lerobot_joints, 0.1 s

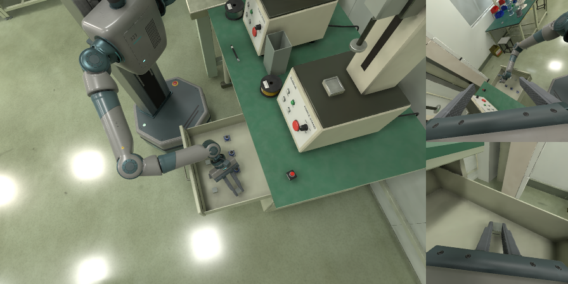R joints 58 41 -81 93 -164 72 89, 769 -332 595, 68 -30 -67, -40 -92 0, 24. L joints 101 43 -36 106 -64 88 -22, 493 130 1243, 25 -79 -57, -91 1 -41, 128. Torso joints 510. Camera 879 -504 1721, -28 27 -92, 85 51 -11
{"right_j1.pos": 58.3, "right_j2.pos": 41.1, "right_j3.pos": -81.3, "right_j4.pos": 92.7, "right_j5.pos": -163.9, "right_j6.pos": 71.8, "right_j7.pos": 88.9, "right_grip.pos": 18, "left_j1.pos": 100.7, "left_j2.pos": 43.3, "left_j3.pos": -36.4, "left_j4.pos": 106.2, "left_j5.pos": -63.7, "left_j6.pos": 87.8, "left_j7.pos": -21.7, "left_grip.pos": 100, "t1.pos": 509.9}

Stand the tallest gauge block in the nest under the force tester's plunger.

{"right_j1.pos": 58.6, "right_j2.pos": 41.2, "right_j3.pos": -81.2, "right_j4.pos": 93.1, "right_j5.pos": -163.5, "right_j6.pos": 72.2, "right_j7.pos": 88.6, "right_grip.pos": 11, "left_j1.pos": 100.7, "left_j2.pos": 43.3, "left_j3.pos": -36.3, "left_j4.pos": 106.2, "left_j5.pos": -63.7, "left_j6.pos": 87.8, "left_j7.pos": -21.7, "left_grip.pos": 100, "t1.pos": 510.0}
